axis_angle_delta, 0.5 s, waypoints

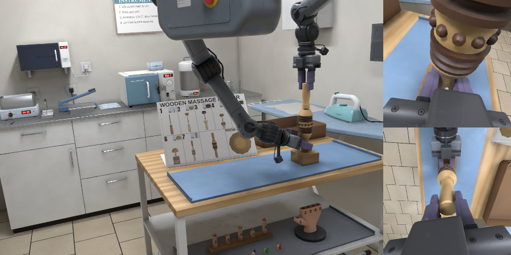R 527 28 323, -1 0 -100, 17 99 0, 29. L 532 27 78, 86 -29 -41, -32 -95 0, 29. Base. Camera -745 -661 536, 66 71 -25, 72 -69 -6

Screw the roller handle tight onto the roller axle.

right position: 0.0 -0.1 -0.1; rotation: 0.00 0.00 -1.00 63.3; gripper: 1.9
left position: 0.0 0.0 0.0; rotation: -0.96 -0.30 0.01 0.1; gripper: 0.1
base: 0.0 0.0 0.0
